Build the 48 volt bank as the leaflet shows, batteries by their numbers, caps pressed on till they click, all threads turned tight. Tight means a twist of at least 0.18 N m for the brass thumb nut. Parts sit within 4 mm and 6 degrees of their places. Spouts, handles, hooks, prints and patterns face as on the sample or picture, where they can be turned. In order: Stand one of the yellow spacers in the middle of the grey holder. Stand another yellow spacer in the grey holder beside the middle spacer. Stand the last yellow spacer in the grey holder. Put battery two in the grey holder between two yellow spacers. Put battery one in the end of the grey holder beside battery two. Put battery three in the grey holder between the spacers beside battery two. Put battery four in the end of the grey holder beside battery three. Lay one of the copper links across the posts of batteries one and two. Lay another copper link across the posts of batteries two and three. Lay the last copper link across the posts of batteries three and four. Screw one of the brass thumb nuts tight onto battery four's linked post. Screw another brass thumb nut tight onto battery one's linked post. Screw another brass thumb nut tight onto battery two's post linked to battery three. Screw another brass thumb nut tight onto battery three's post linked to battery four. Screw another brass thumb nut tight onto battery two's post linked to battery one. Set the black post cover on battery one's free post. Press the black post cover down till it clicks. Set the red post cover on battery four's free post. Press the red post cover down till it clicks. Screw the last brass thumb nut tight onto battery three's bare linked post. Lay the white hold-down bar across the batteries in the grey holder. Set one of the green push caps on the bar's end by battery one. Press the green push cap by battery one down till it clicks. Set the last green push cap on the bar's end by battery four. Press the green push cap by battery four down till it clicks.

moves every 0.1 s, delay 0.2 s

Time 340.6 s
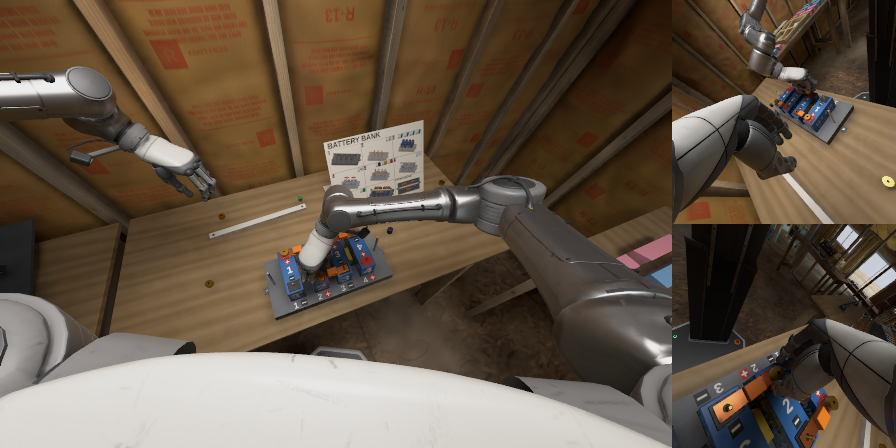C555 R484652313500600501453501412028t515529635i525572635m507572635r489544571e576580319 L407604346501600499400501506028t515471634i526427636m507428635r489457571e353519277 E505555

R501498499500444499500
R501499499500444499500
R501502499500451499500e454490503
R501507499500464499500
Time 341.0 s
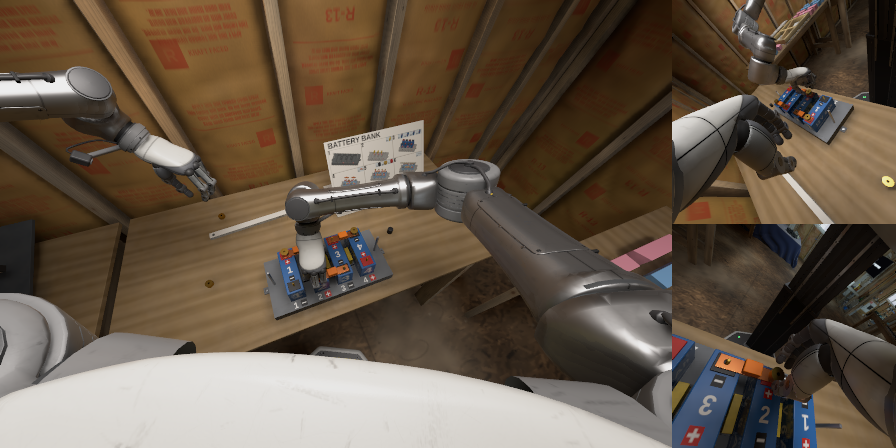C555 R484651312499600500530500405028t515529635i525572635m507572635r489544571e555576323 L407604346501600500400501506028t515471634i526427636m507428635r489457571e353519277 E505555

R501509498501478499500t501504500i500497500m500497500
R501507499t501506500i500495500m500495500
R501503499i500495500
Rt500500499i500495500m500495500
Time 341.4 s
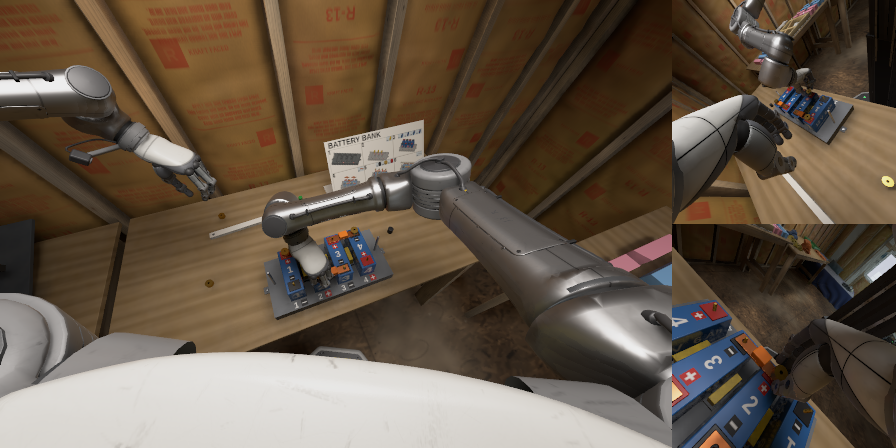C555 R485654313499600500562500422022t515532635i526570635m507570635r489544571e547575323 L408603346501600500400501506028t515471634i526427636m507428635r489457571e353519277 E505555

Rt501516495i499493498m499493497r500500499
Rt504534486i498485494m499485493r500500497
R501500499500509500500t507548474i496478490m499478488
R501499499500529500500t506545475m499480489r500500497
R502499498500546500500t505539481i497482492m498482491r500500497e535510498
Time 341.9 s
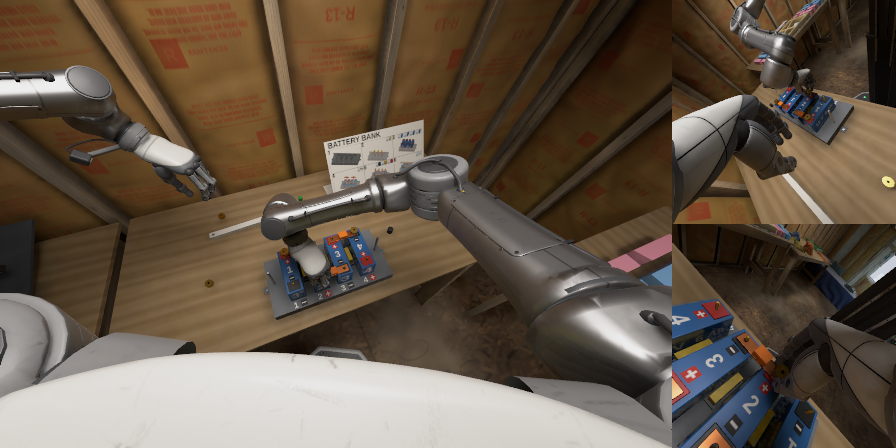C555 R484655313500600500561500421016t516535634i526566635m507567635r489544569e547575323 L408603346501600500400501506028t515471634i526427636m507428635r489457571e353519277 E505555

R502499499500553501500t505540480i497480492m496480490r500500497
R501499498500553501500t505541480r500501497
R501499498500553501500t504538481i496481492m500482491r500501497e549511491
R501499498500553501500t503533485i495484494m502487494r500501497
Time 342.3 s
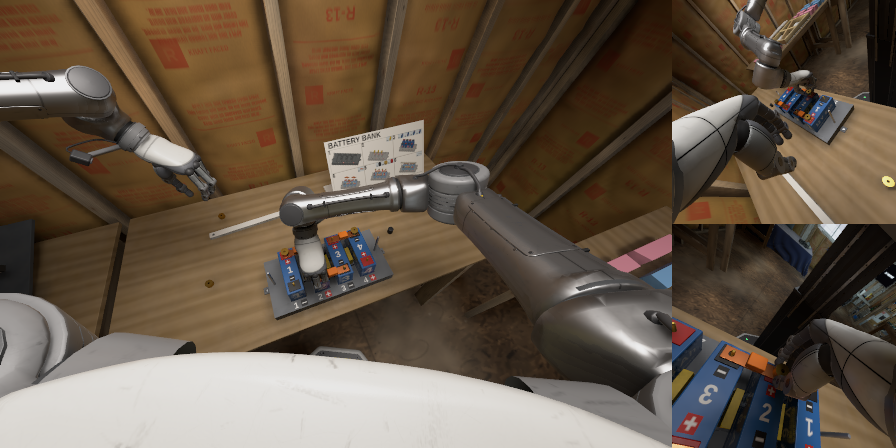C555 R484655312500600500502500400014t516536633i527566635m505566634r489544565e564580321 L408604346501600499400501506028t515471634i526427636m507428635r489457571e353519277 E505555

R501499498500553501500t503529488i495486495m502489495r500501497
R501499498500553501500t502526490i496487496m500490496
R501499498500553501500t502524491i497488495m500491496r500501498
R500499498500553501500t501522492i497488496m500491497r500501499e536536465
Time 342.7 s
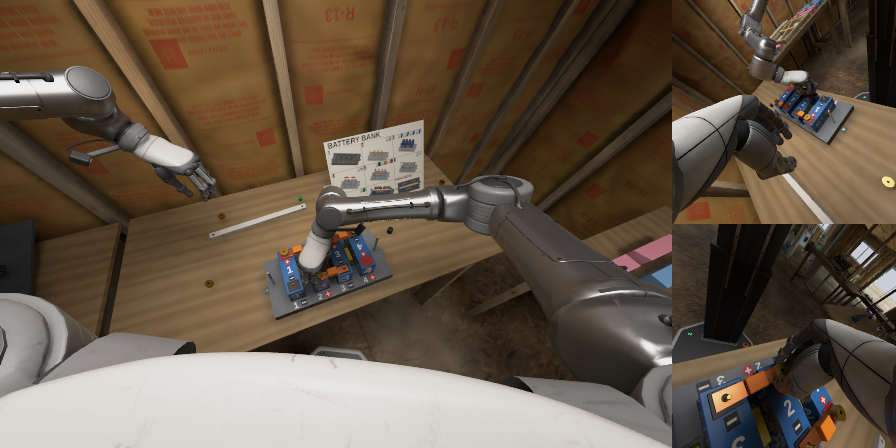C555 R484655313501600500432501426015t516536634i526567635m506566634r489545561e584585315 L407603346501600500400501506028t515471634i526427636m507428635r489457571e353519277 E505555

R500500498501553501500t501521493m500492497
R499499498501553501500t502526490i497486495m500490496
R500499499501553501500t502530488i497484494m500488495e498566438
R499499499502554501500t502530487
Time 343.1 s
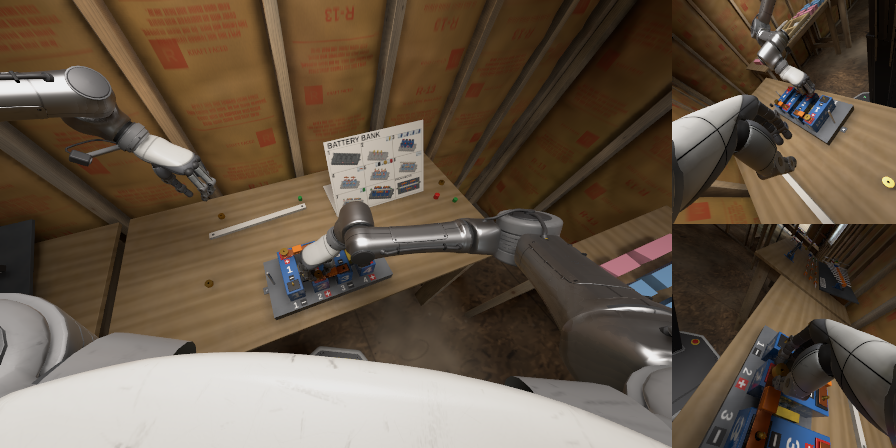C555 R484655313501600499400501493015t516535634i526567635m506566634r489546560e595603298 L407603346501600500400501506028t515471634i526427636m507428635r489457571e352519277 E505555

R499499499502554500500t502530487
R499499500502553500500t502530488
R500499500501553500500t502529488e450540452
R500499500501545500500t501517494i497492497m500494497
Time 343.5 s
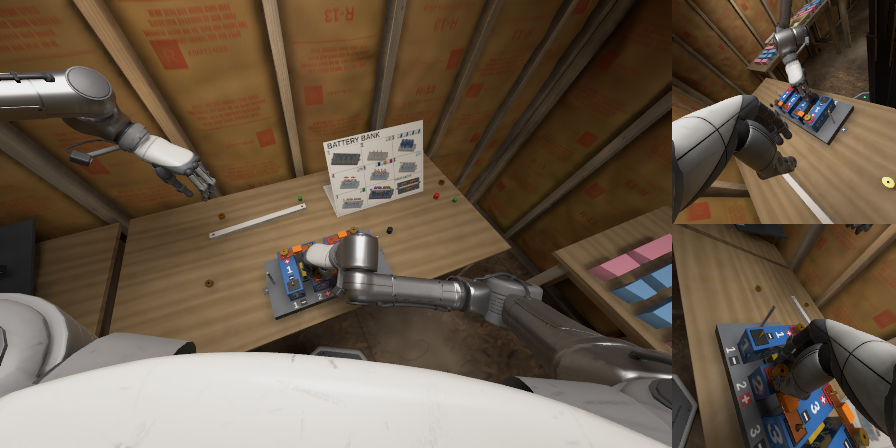C555 R484655313500600499417501556015t516535634i527566635m506566634r489547560e588623279 L407603346501600500400501506028t515471634i526427636m507428635r489457571e352519278 E505555

R500499500501527499500t500502500i500499500m500499500
R501499500501511499500t500500499i500501500m500501500
R501499500501503499500t500500499m500501500
Ri500501500m500502500
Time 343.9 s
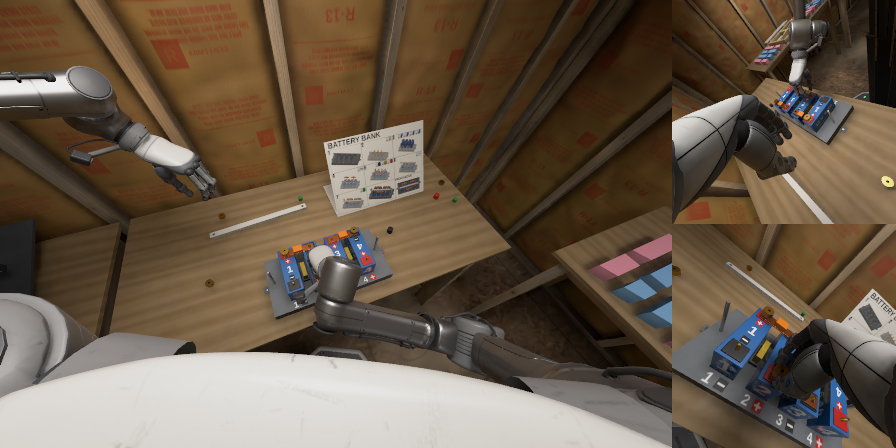C555 R484655313499600499464501593016t516534634i527566635m506566634r489547560e573635264 L407604347501600500400501506028t515471634i526427636m507428635r489457571e353519278 E505555

Rt500501500i500501500
Rt500498500i500505500m500505500
Ri500505500m500503500
Rt500498500i500503500
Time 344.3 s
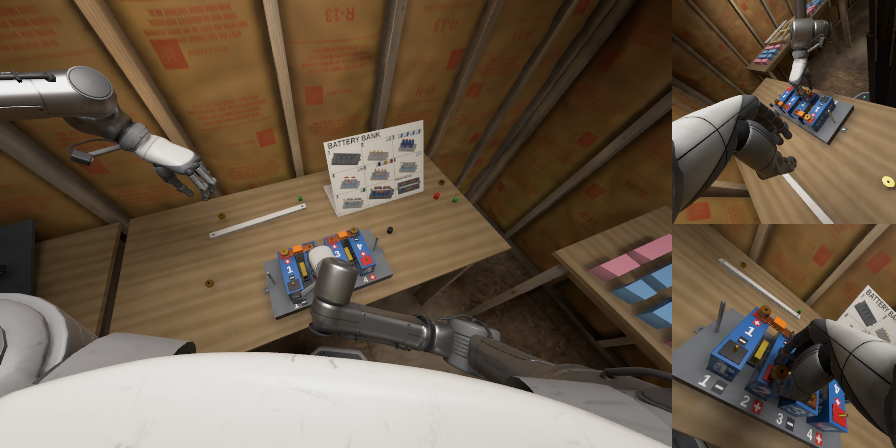C555 R484655313500600500466500594021t515532634i527568635m506568635r489547560e571635263 L407603346501600500400501506028t515471634i526427636m507428635r489457571e353519278 E505555

R501496499500496500500t500498500r500499502
R501490499500489500500i499500500m500501500r500498505
R501488499500476500500r501497507e524485524
R501492499500461500500i499500500m501502501r500498507e540474537
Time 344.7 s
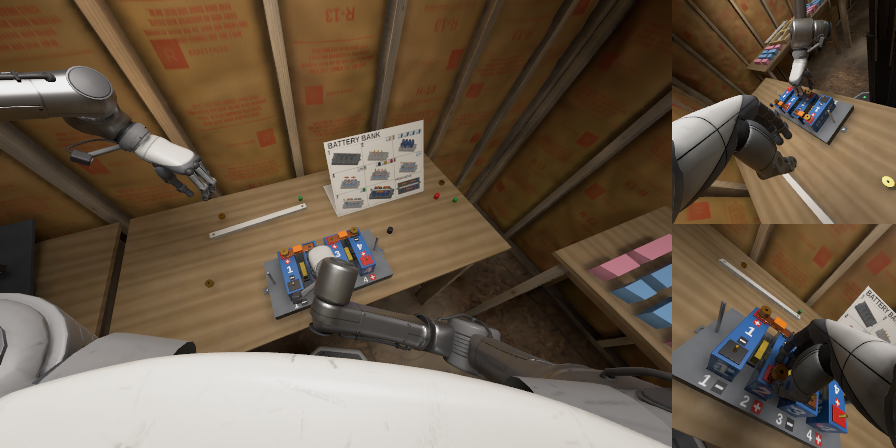C555 R484654313501600500463500593026t515529634i527572635m506571634r489546561e573634265 L407604346501600500400501506028t515471634i526427636m507428635r489457571e353519278 E505555

R501497499500450500500i499500500r500499506e548462547
R502499499499445501500
R501499499499444501500
R501498499499445501500r500500501
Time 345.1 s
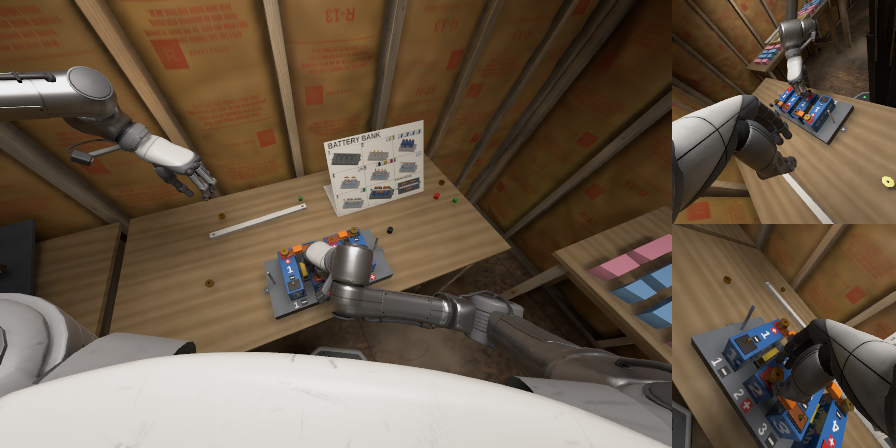C555 R484652313502600501418501557028t515529634i526572635m507573635r489543570e589620282 L407604346501600500400501506028t515471634i526427636m507428635r489457571e353519278 E505555

R501498499499445501500
R501498499498445501500e490433558
R501498500498445500500
R501498500499445500500e462458539
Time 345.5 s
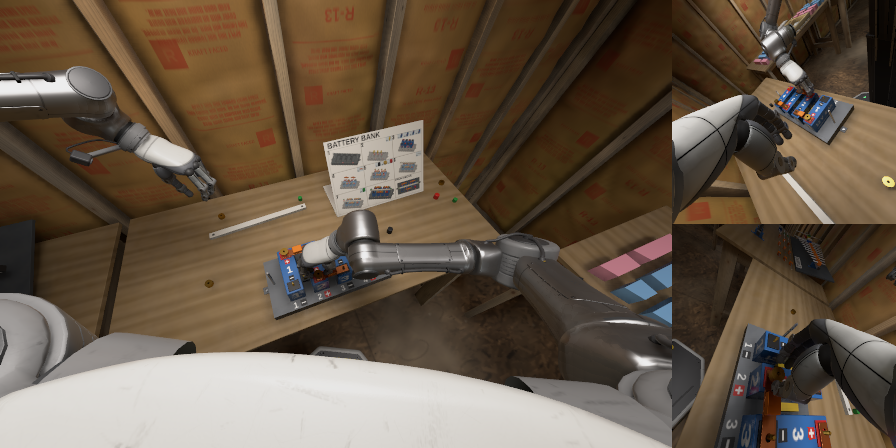C555 R484652313501600502402501481028t515529634i526572635m507573635r489543571e593593307 L407604346501600500400501506028t515471634i526427636m507428635r489457571e352519277 E505555

R500497499499445500500
R500498498498445500500
R500498498499444500500
R501499498499444499500
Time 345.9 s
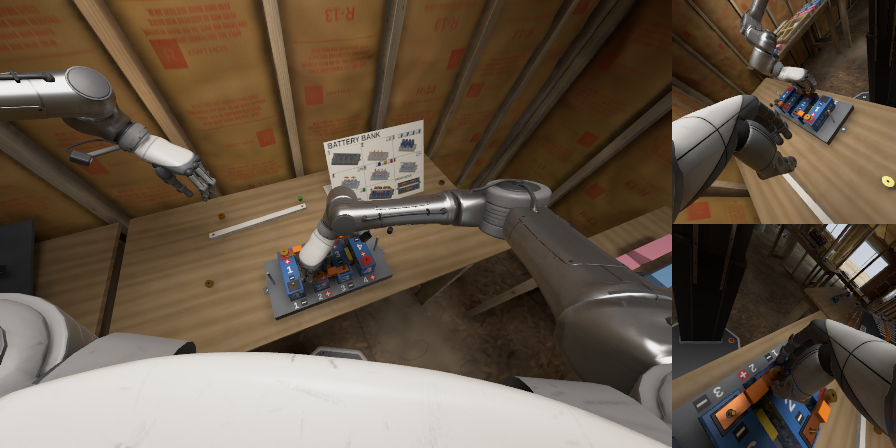C555 R484652313500600501437501423028t515529634i526572635m507573635r489543571e581582317 L407604346501600499400501506028t515471634i526427636m507428635r489457571e353519277 E505555

R501499498500445499500
R501499498500445499500
R501501499500451499500e453489503
R500507499500463498500
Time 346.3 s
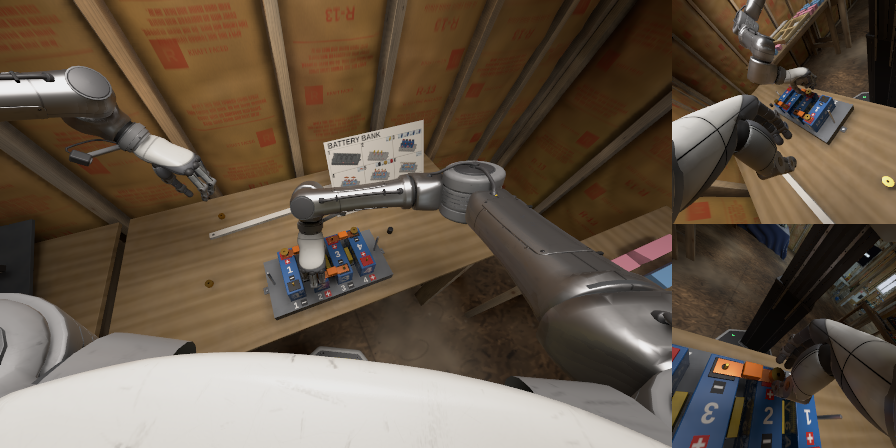C555 R484651312499600500511500401028t515529634i526572635m507573635r489543571e560577323 L407604346501600500400501506028t515471634i526427636m507428635r489457571e353519277 E505555

R501510499501478499500t500502500i500498500m500497500
R501507499501490499500t501504500i500496500m500495500
Ri500496500m500495500
Rt500499500i500496500m500495500
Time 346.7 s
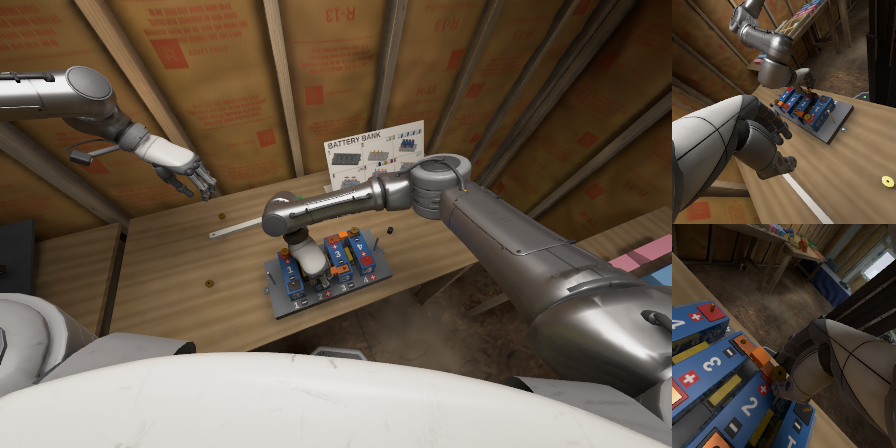C555 R485654313500600499561500420027t515529634i526572635m507572635r489543571e547575323 L408604346501600500400501506028t515471634i526427636m507428635r489457571e353519277 E505555

Rt500506499m500497499
R501500498t503528490i498488496m499487494r500501498
R501500498500510501500t506546477i496479491m498479488r500500497
R501500498500530501500t507551470i496476488m498475485r500500497
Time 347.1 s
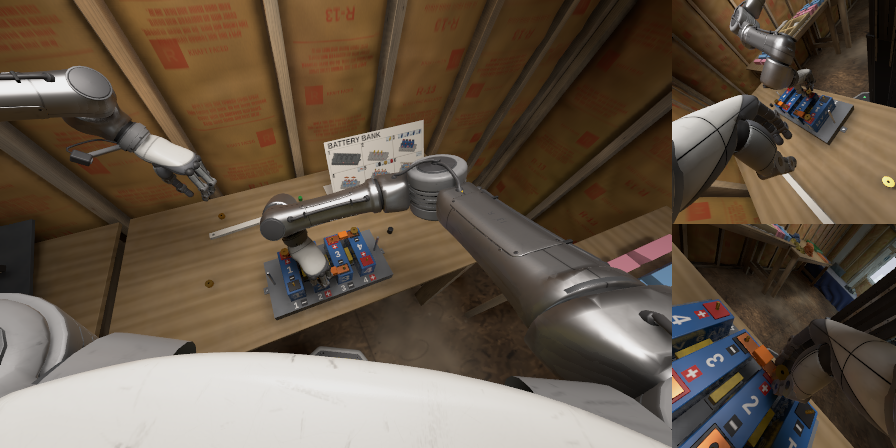C555 R484655313500600500563500422021t515530634i526567635m507567636r489543571e546575323 L408604346501600500400501506028t515471634i526427636m507428635r489457571e353519277 E505555

R501499498500546500500t507549471r500500497
R502499497500552500500t507548471i496473487m502478488r500500497e542510497
R502499498500554501500t506548472i495475488r500500497
R502499498500554501500t505544475i495477490m499479489r500501497
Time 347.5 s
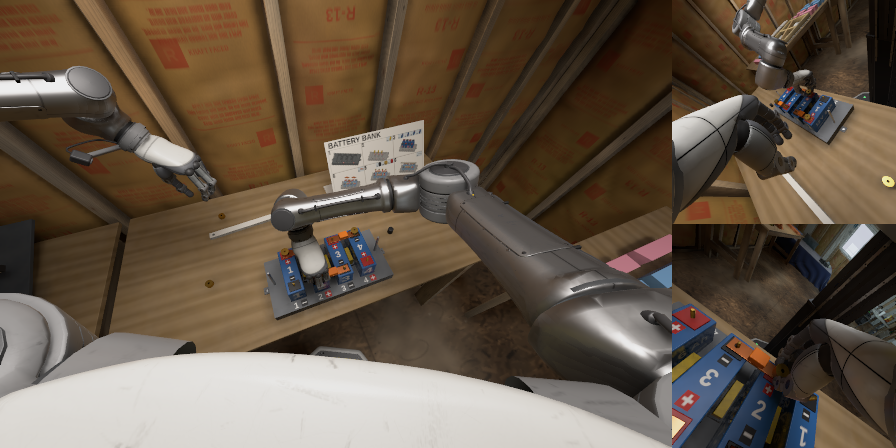C555 R484655312500600500531500405014t516535633i526566634m506564633r489544568e554578322 L408604346501600499400501506028t515471634i526427636m507428635r489457571e353519277 E505555

R502499498500554501500t504540480i494481492m499482491r500501497
R502499498500554501500t503533485i493485494m500485493r500501497
R502499498500554501500t502527490i493488496m500489496r500501497
R501499498500554501500t501523492i495489496m502492497
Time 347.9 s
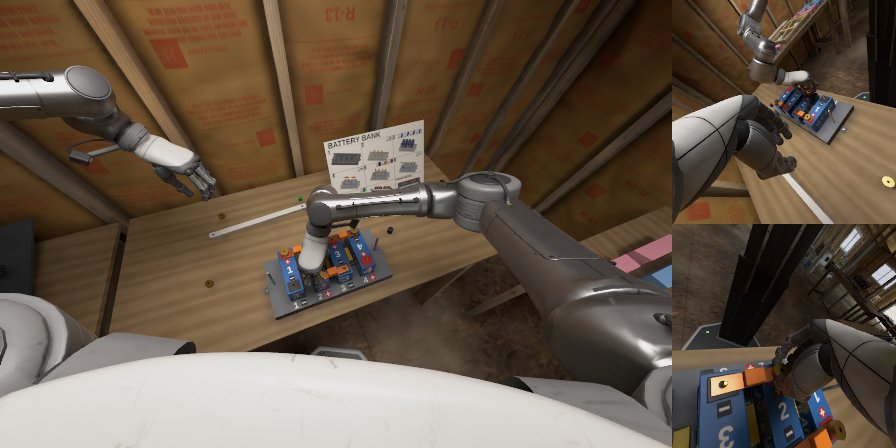C555 R484655313501600501457501410012t516536633i530564634m506564634r489544564e574582319 L408603346501600500400501506028t515471634i526427636m507428635r489457571e353519277 E505555

R501499498500553502500t501521493i496489496m500492497r500501498
R500500497500553502500t500518494i496490497m501493497r500501499e527550454
R500499498500554501500t501519493i497488496
R500499498501554501500t501525491i497486495m500491496
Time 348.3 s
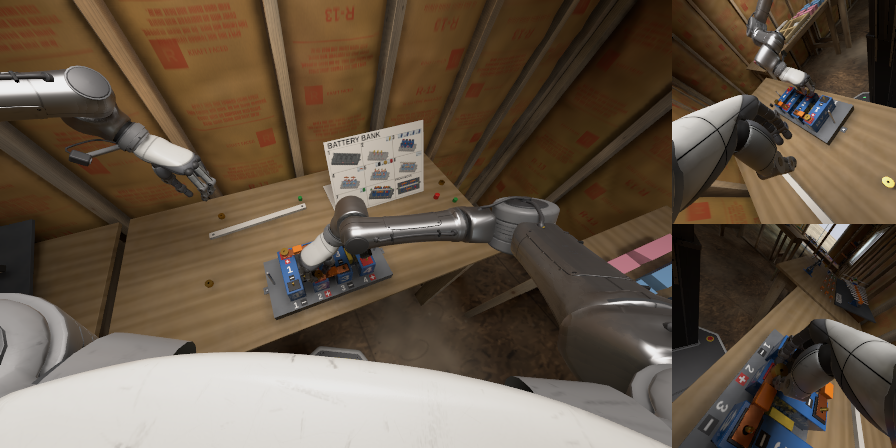C555 R484655313501600500406501465015t516535633i527567635m506564634r489546561e591591309 L407603346501600500400501506028t515471634i526427636m507428635r489457571e353519277 E505555

R500500498501554501500t502529488i496483494m500488495
R500500498501554501500t503533485i496482492m500487493
R500499499501554500500t503533485m500487494
R500499499501554500500t503533485
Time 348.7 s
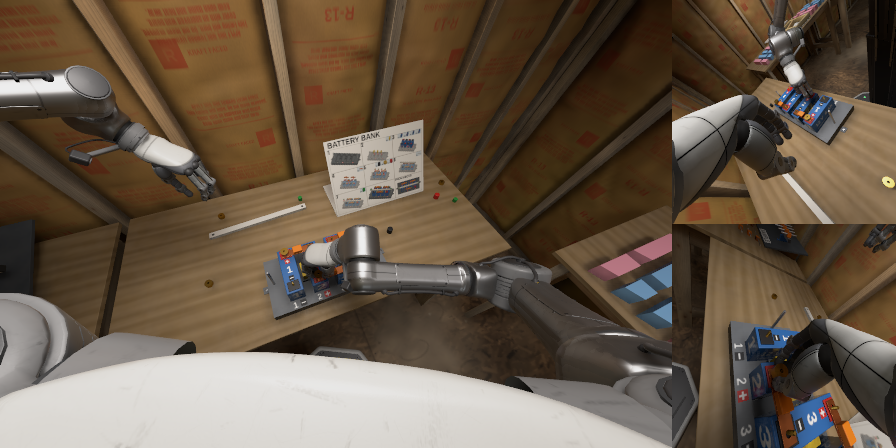C555 R484655313500600499412501548015t516534634i526566635m506564634r489546560e589622279 L407603346501600500400501506028t515471634i526427636m507428635r489457571e352519277 E505555

R500499499501545500500t501519494i497490497m500493497
R500499499501527499500t500502500i499499500m500499500
R500499500501511499500t500499500i500501500m500501500
Ri500501500
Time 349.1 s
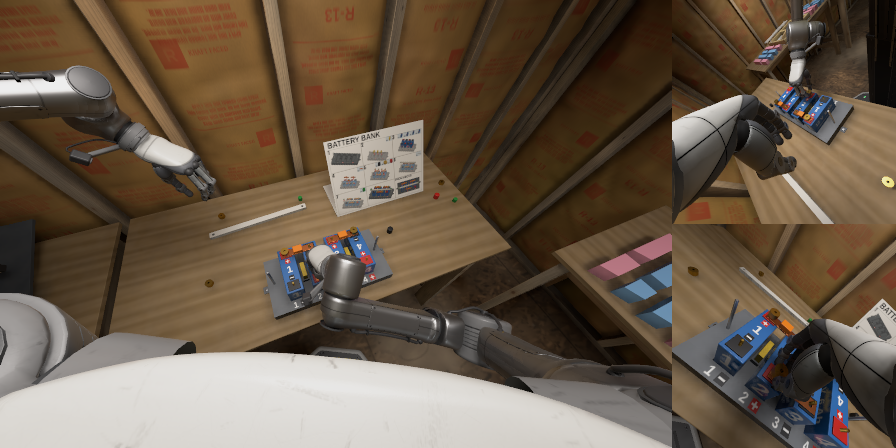C555 R484655313500600499461500592015t516534634i527566635m506564634r489546560e572635263 L407603347501600500400501506028t515471634i526427636m507428635r489457571e353519278 E505555

R500499499500501500500t500500499i500501500m500501500
Ri500501500m500502500
Rt500498499i500504500m500505500
hold
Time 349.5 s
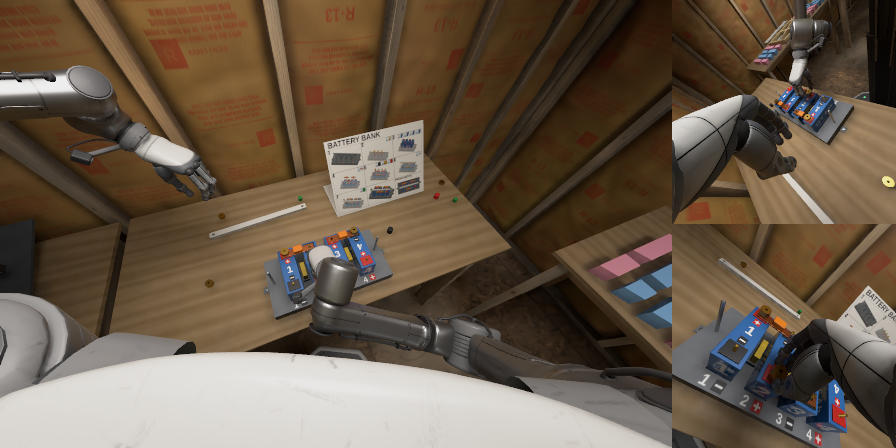C555 R484655313500600500466501594020t515531634i527568635m506565635r489546560e571635263 L407603346501600499400501506028t515471634i526427636m507428635r489457571e353519278 E505555

Rt500498500
R501497499501496500500m500502500r500499503
R502490499500489500500t500500501i499501500m500502500r500498506
R502488499500476500500m500502501r500498508
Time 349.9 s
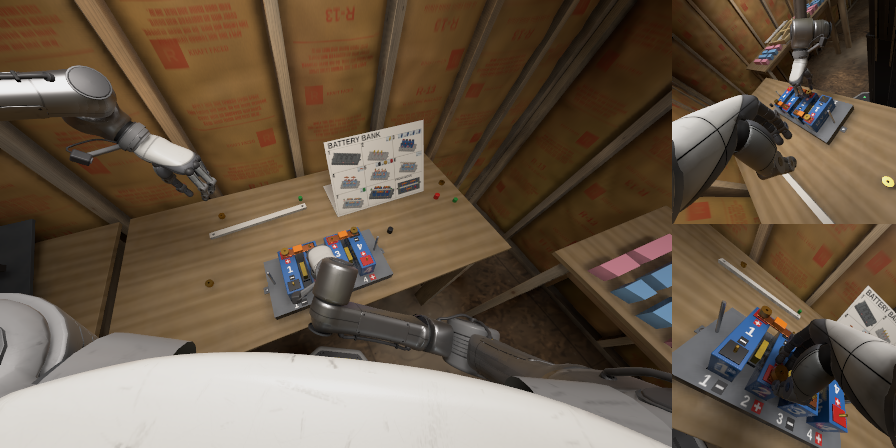C555 R484655313500600500466501594026t515529633i527572635m506570634r489546560e571635263 L407603346501600500400501506028t515471634i526427636m507428635r489457571e353519278 E505555

R501492499500461500500r500498507e540473537
R501497499500450501500r500499505
R501499499499445501500
R501499499499444501500
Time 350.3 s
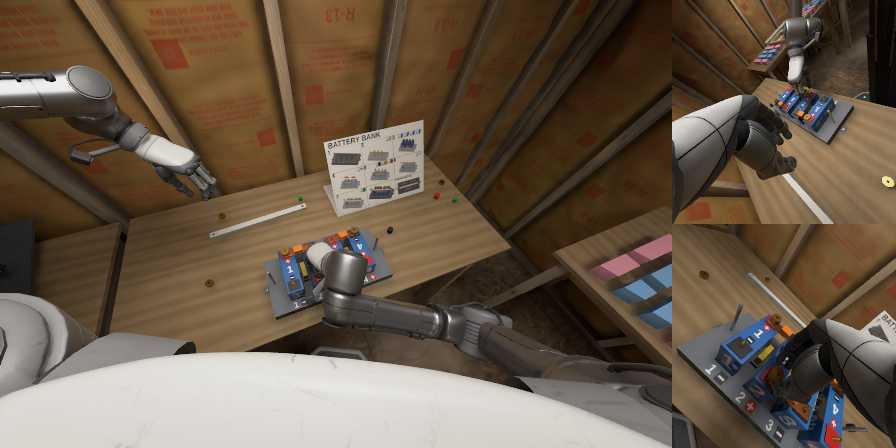C555 R484652313501600501438500578028t515529634i526573635m506572635r489544568e580630271 L408603347501600500400501506028t515471634i526427636m507428635r489457571e353519278 E505555

R501498500499444501500r500500501
R501498499499445501500e506432562
R501498500498446500500e489434558
R501498500498446500500
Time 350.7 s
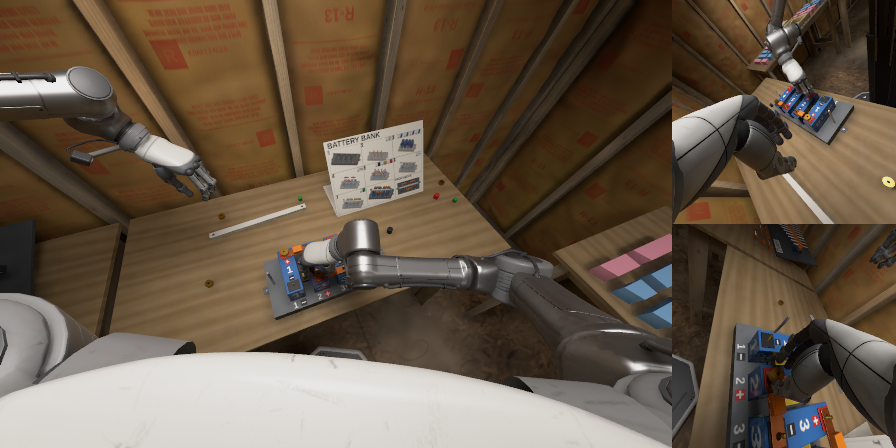C555 R484652313501600502400501500028t515529634i526573635m506572635r489543571e594600301 L407604346501600500400501506028t515471634i526427636m507428635r489457571e352519277 E505555

R501497500499445500500e462456540
R501498499499444500500
R500498498498444500500
R500498498498445500500
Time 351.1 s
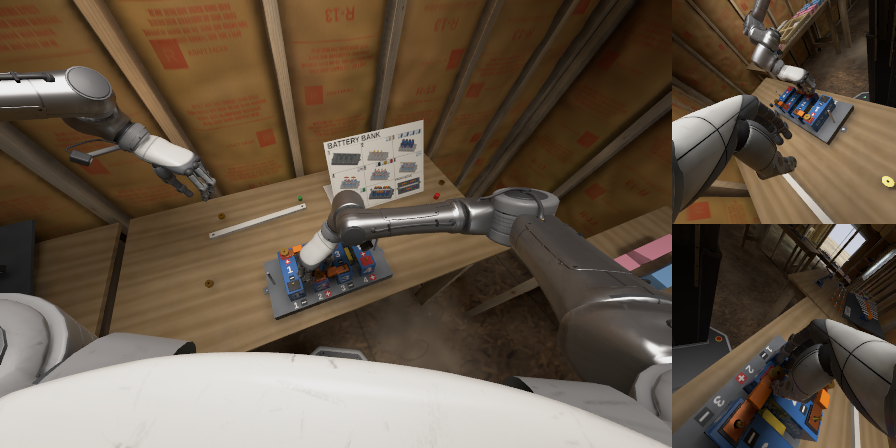C555 R484652313501600502423502437028t515529634i526573635m506572635r489543571e586584315 L407604346501600500400501506028t515471634i526427636m507428635r489457571e353519277 E505555

R500498498499445499500
R500499498500444499500
R500499499500444499500
R501502499500451499500e454489503
